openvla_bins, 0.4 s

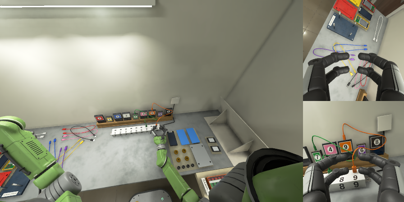R 52 202 816, -10 -75 65, 99 2 17, 23, tips 18 -20 131, 18 19 131, -18 19 131, -18 -19 131. L -651 246 538, -47 57 67, -45 -81 37, 18, tips 18 17 131, 18 -17 130, -18 -17 130, -18 17 130. Base. Camera 806, 0 -72 -69

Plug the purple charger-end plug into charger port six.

147 121 103 138 74 199 41 128 128 128 128 127 128 128 128 128 128 129 128 122 137 174 158 99 50 37 128 128 128 128 128 128 128 128 128 128 128 128 128 128 128
